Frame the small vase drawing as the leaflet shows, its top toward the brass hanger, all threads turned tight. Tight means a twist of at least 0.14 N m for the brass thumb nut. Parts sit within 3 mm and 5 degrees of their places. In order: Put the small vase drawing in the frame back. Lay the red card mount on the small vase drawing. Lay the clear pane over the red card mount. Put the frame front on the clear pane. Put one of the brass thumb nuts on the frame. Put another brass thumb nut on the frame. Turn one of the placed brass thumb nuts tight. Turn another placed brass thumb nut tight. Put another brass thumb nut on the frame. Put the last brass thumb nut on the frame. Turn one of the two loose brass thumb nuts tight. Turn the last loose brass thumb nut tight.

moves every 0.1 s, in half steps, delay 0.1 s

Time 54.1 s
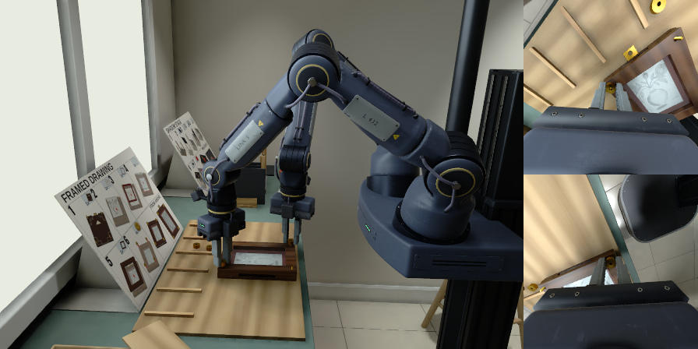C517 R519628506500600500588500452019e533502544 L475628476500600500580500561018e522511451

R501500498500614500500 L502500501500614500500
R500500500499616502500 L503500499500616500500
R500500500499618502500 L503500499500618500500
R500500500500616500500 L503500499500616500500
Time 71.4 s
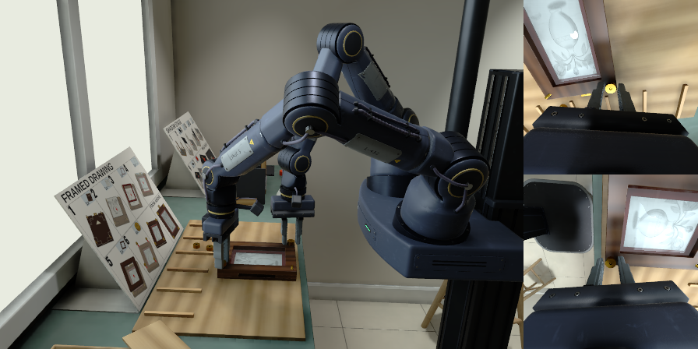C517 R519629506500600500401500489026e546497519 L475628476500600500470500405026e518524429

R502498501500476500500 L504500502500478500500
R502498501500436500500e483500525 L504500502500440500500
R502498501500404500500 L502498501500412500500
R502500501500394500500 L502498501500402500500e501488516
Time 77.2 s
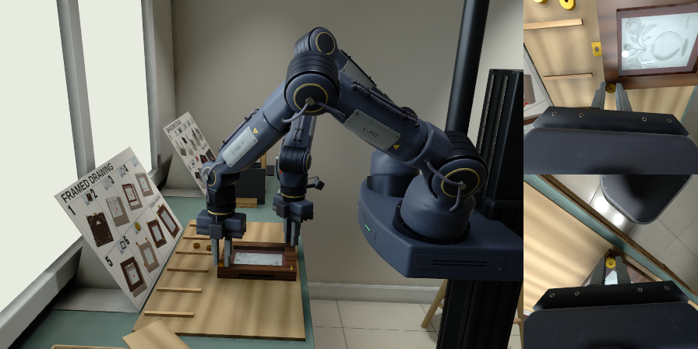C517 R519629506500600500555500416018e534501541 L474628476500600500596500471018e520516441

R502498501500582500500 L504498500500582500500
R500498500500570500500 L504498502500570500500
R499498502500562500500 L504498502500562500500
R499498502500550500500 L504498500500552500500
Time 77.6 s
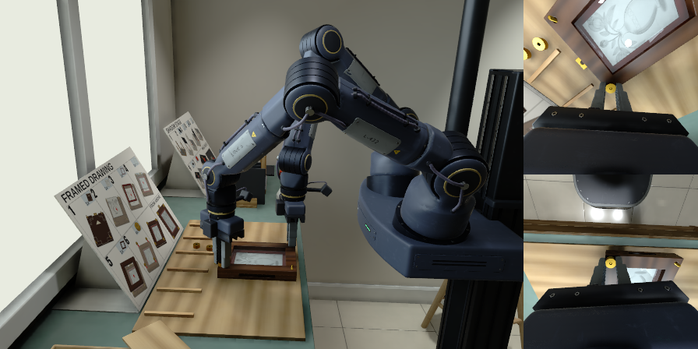C517 R519629505500600500503500400018e537499535 L474628476500600500566500425018e519519436

R499498502502536501500 L504498500500536500500
L504498500500518500500
hold
R498498504499502502500
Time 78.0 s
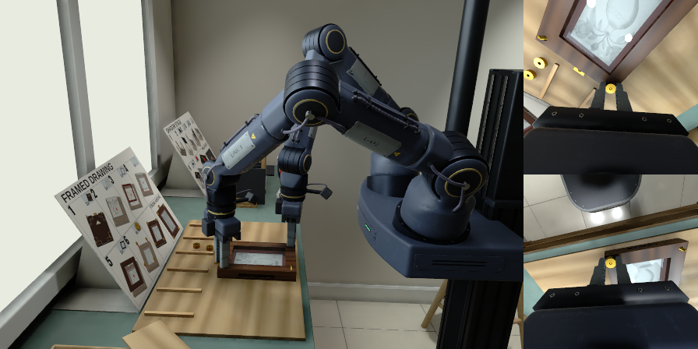C517 R519629505500600500483500401018e538499532 L474628476499600500550501413018e519520434

hold
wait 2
R501498503500500500512 L505498498498502499512
hold
hold
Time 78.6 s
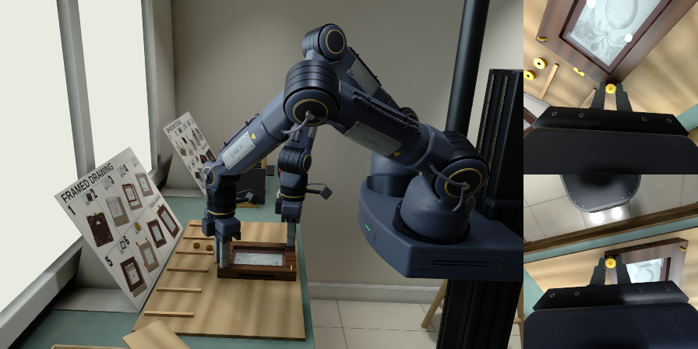C517 R519629505500600500483500402018e538499533 L474628476499600500550500413018e519520434

hold
hold
hold
R502494501 L502492501
R502482501 L502480501
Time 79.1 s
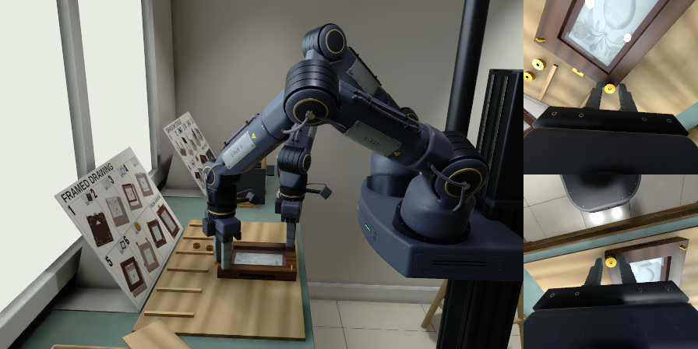C517 R519628506500600500482500402030e538499533 L475628476500600500549500413030e519520434

R496470507500496504500 L497470510503494504500
R488460519498488513500 L489464526507482512500
R475460537497478521500 L482468545511470519497
R461464552496468527500 L477476560513458524500e506478534
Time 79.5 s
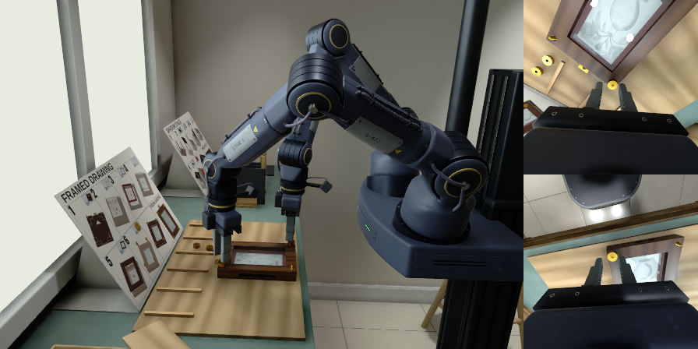C517 R518623507497600500486499401030e542495536 L474623478496600502554504416030e521516434

R452470566497460528500 L470486574512446521500
R447474576501454525500 L466492586513436511500
R445478584507450521500 L469500590510434498500
R445486589514450518500 L476508580503438484500
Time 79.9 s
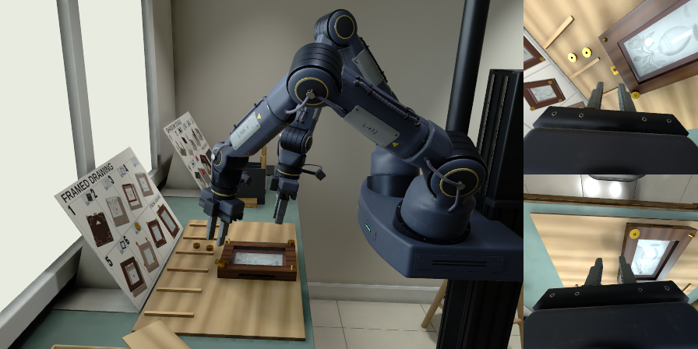C517 R508617520479598494514497401030e547489545 L468620492482598506579518441027e521513445

R448496583518452513500 L485514566499448475500
R452502574518458509500 L490518553495458473500
R464502560514466507500 L495522538496472480500
R477500542511476505500 L500526518498488490500
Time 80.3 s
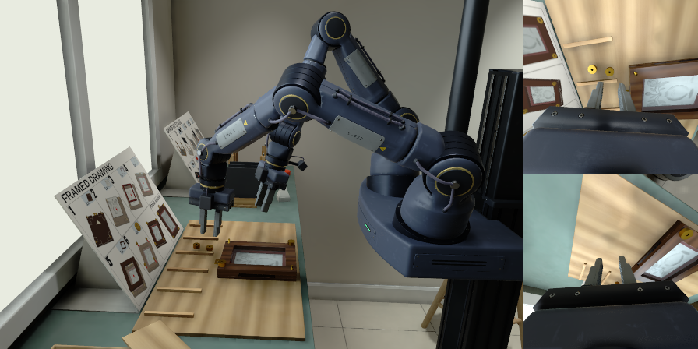C517 R497616537472596496546510412030e545490558 L463623507495600501597505476027e516524460

R489500522507486504500 L501522503
hold
hold
hold
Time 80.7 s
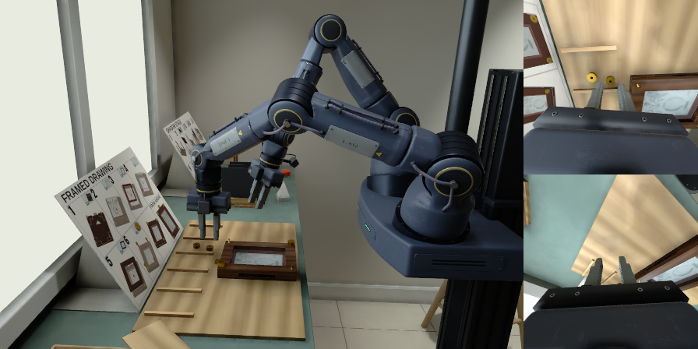C517 R494616543470595497556516419030e545491562 L463627509500600500598500481027e514530464

hold
L503498499500498500500
hold
hold
hold
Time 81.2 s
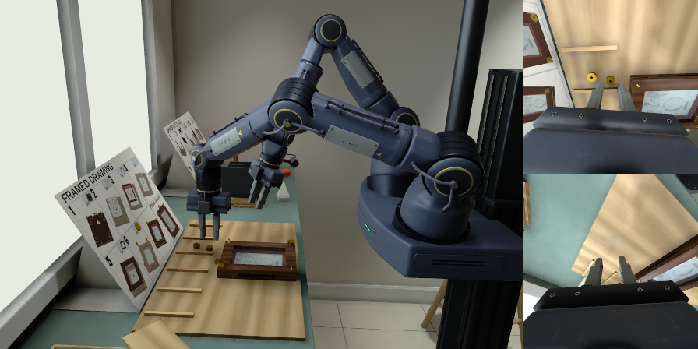C517 R494616543470595498556516419030e545491562 L463627509500600500598500482027e514529464

hold
hold
R501498498
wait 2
R501500498
hold
L501500498500502500500
L501508498500504500500
L502518501500506500503
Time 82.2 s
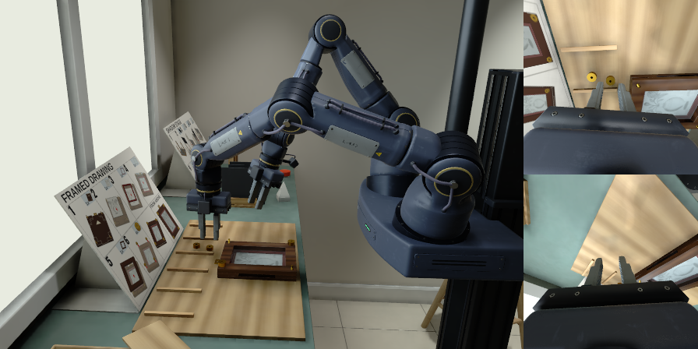C517 R493616543470595498556516419030e544491562 L463627509500600500598500482027e514530464

L502528501500506500500
L500532500500506500500
L501528498500506500500
L503518499
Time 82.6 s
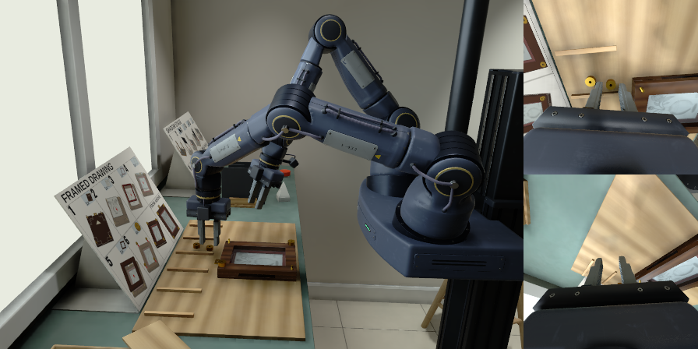C517 R493616543470595498556516419030e544491562 L463633509500600500597500478030e513533465

R503498499 L503508499
hold
hold
L500498500502500501470
hold
